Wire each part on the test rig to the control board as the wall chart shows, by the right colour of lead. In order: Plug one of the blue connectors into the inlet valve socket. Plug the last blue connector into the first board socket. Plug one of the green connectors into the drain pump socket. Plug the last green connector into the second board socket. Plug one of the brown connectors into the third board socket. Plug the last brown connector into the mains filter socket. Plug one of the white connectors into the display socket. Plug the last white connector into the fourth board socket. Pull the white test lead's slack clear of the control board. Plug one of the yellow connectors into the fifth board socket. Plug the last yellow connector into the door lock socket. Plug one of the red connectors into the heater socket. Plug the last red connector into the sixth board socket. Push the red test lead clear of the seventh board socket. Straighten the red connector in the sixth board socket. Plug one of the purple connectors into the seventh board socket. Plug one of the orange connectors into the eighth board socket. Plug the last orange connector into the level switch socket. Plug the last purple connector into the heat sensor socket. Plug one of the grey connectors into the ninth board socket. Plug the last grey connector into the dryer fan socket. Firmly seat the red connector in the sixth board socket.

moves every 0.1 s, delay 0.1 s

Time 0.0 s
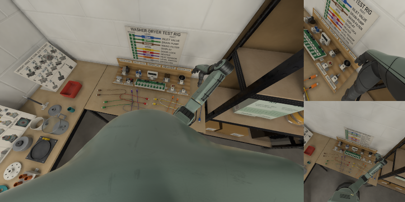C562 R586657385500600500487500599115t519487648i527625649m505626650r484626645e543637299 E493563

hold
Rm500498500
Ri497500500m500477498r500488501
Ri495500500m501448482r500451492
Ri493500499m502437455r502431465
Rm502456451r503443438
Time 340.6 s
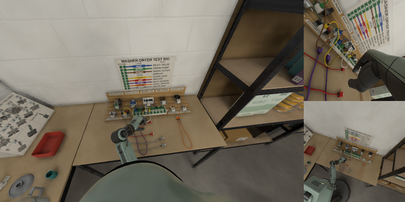C546 R485675354555582517503478597014t519533648i520579650m508552590r487549580e495667244 E483546

R520520488487484481500
R513521491490489486500
R507518495495494493500
R503513498
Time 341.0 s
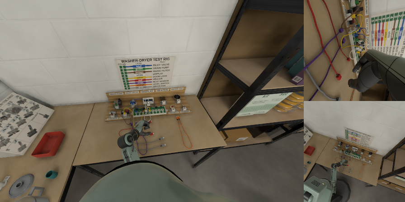C546 R493683349571569517478498598014t519533648i520579650m508552590r487549580e499667236 E483546

R501506499500500500500
hold
R500500500
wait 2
R500501500
R501509500500499500500
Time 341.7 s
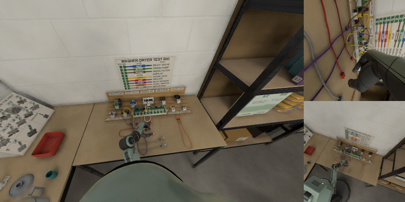C546 R494686349571568517478498597014t519533648i520579650m508552590r487549580e499667236 E483546

R503517501500498500500
R504519501
R504518500
R503514500
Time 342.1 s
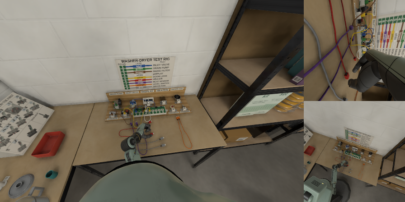C546 R495693349571568518476498597014t519533648i520579650m508552590r487549580e500666233 E483546

R502509501
R501505500
hold
hold
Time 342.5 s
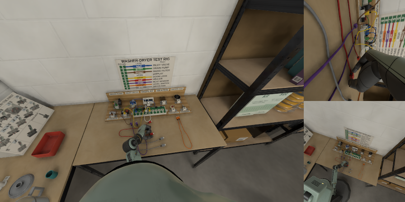C546 R496696349571568519476498597014t519533648i520579650m508552590r487549580e500666232 E483546

Rt500501501i500498500
Rt501503500i501496499
Rt501509498i501491498m500500497r500500497
Rt502517495i502484495m500499496r500500496
Rt502516495i503485495m500500496
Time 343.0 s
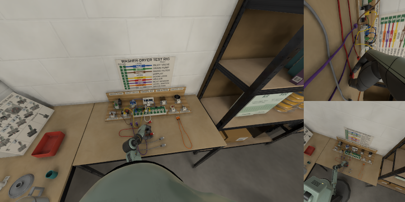C546 R496696349571568519476498597005t520539648i521572649m508552588r487549578e500666232 E483546

Rt501510497i502490497m500500496r500500497
Rt501505499i501495499m500500496r500500497
Rm500500496r500500497
Rt501507498i501493498m500500496r500501497
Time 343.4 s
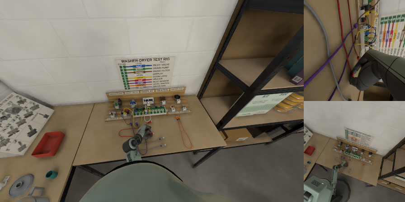C546 R496696349571568519476498597002t520540647i522571649m508552583r487549574e500666232 E483546

R499498501m500500496r500501497
R497485502503499502500
R493469503508498503500m500501497r500501497
R488455504511498504500
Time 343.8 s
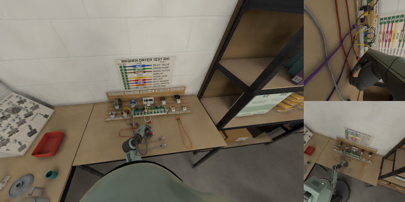C546 R495691350569569522475494597002t520541647i522571649m508552578r487550570e501666231 E483546

R484445506513497506500t501510498i501490497m500501498
R480440505515496505500t501511497i501489496m500501499r499501499
R476439502516495504500t502513496i502487496
R473440499516495504500t502516495i503484495r500501499
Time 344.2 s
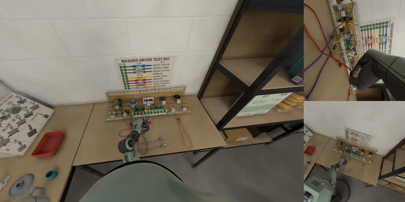C546 R486667352562567540471472592003t520541647i522571649m508554576r486551568e501666233 E483546

R472441498517495504500t502518494i503482494
R472441498517495504500t502520493i503480492
R472441499518496504500
R474440500518498505500t503522493i503479492
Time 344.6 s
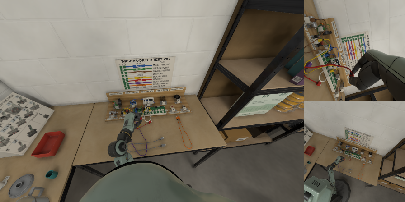C546 R474640352554559560467449579002t519541647i522570649m508554576r486552567e500667238 E483546

R476439502518500507500
R479438503519501508500
R483437503519502508500
R488438502518503509500
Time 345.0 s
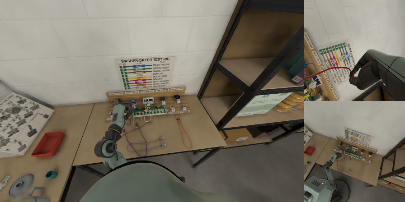C546 R464613354549545575474426562002t519542648i521571649m508554576r486552567e490667249 E483546

R491438501517504510500
R494441501516504510500
R497444500515504510500
R499445500514503510500
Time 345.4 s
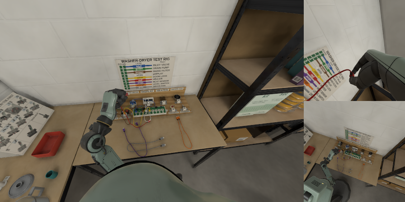C546 R460586354547534581490410543002t519542648i521570649m508554576r486552567e474663262 E483546

R500445500513503510500
R501445499512502511500
R501445498512501512500
R503446498511501511500
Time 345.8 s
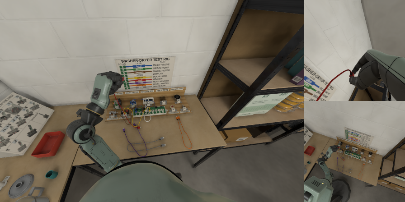C546 R460561354545526585508404526002t519542648i521570649m508554576r486552567e457654277 E483546

R506447498510501510500
R514451498510502510500
R522457499509504509500
R533467501508507507500
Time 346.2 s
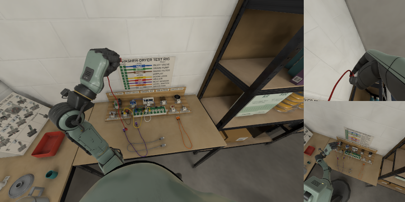C546 R465539353544521587524404511002t519542648i521570649m508554576r486552567e445640291 E483546

R539478502506509505500
R537489502504508503500
R529496501502507501500t505521492
R516499500
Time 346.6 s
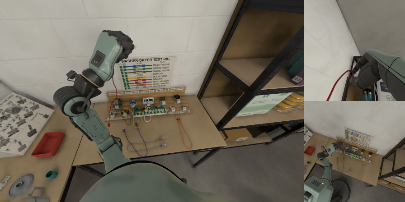C546 R480530354553518583531405501002t519542648i521570649m508554576r486552567e448636300 E483546

hold
hold
hold
R500500500500501500500
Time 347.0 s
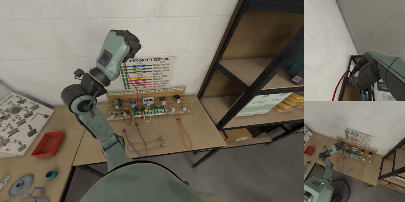C546 R483530354554518582531405500002t520542648i521570649m508554576r486552567e449636301 E483546

hold
R502500500
R513501501500503500500
R528503502500507500500
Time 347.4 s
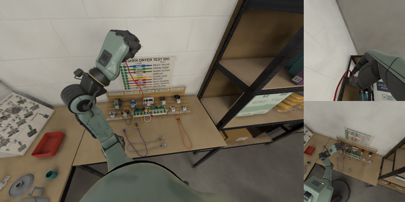C546 R484530354556517581531405499002t520542648i521571649m508554576r486552567e450636302 E483546

R541505502499511499500
R549506502499513499500
R552506501498514499500
R552506500497515499500
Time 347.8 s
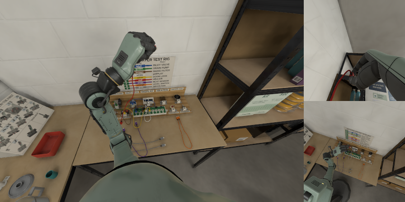C546 R503532354569518571529405495002t520542648i521571649m508554576r486552567e463638307 E483546

R552506499497515499500
R553506498497515499500
R553507497496516499500
R553507497495516499500
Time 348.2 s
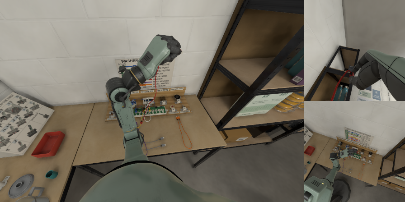C546 R527535353583519552526404494002t520542648i521571649m508554576r486552567e479640311 E483546

R553506499495515499500
R553506500494515499500
R553507501493515500500
R554506502492515500500
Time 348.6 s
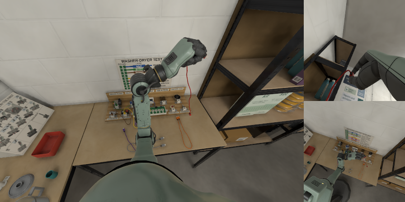C546 R551538352593522530524403496002t520542648i521571649m508554576r486552567e495640313 E483546

R554506503492514500500
R554506503492514501500
R554506503491513502500
R554506503491512502500
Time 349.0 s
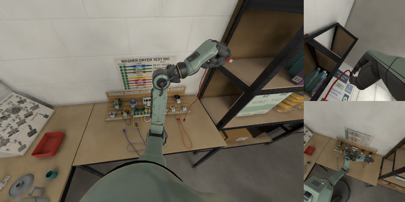C546 R576541352597525506525403503002t520542648i521571649m508554576r486552567e510637315 E483546

R555506503491512502500
R555506503491511502500
R555506503491510503500
R554506503491510504500
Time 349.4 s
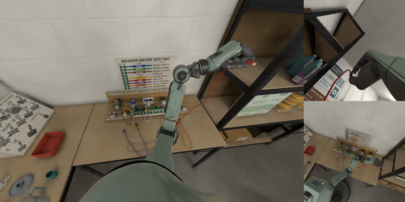C546 R600544352595528485529405511002t520542648i521571649m508554576r486552567e524632315 E483546

R549507503491509504500
R543509502492507504500
R535512501493505503500
R525517501494503503500
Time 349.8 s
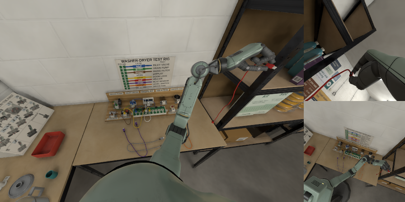C546 R621548352590530468537409519002t521542648i521571649m508554576r486552567e534627315 E483546

R511523500495501503500
R498530498496500502500t502521493i504478491
R482535497497497501500
R468537496498495501500
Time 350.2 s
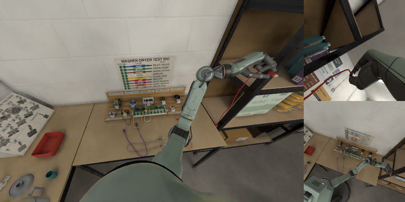C546 R624560351588531465541412525002t520542648i521571649m508554576r486552567e531634309 E483546

R460537494499494501500
R456535494500493501500
R455532493500493501500
R454531493500492501500
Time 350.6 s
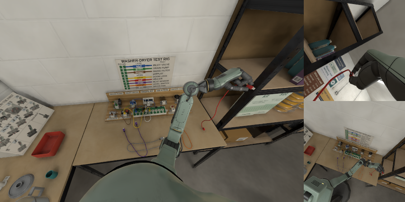C546 R607576349591531474538413530002t520542648i521570649m508554576r486552567e518649297 E483546

R453531493499492501500
R452531493498491501500
R450532492499489502500
R448533492501487503500
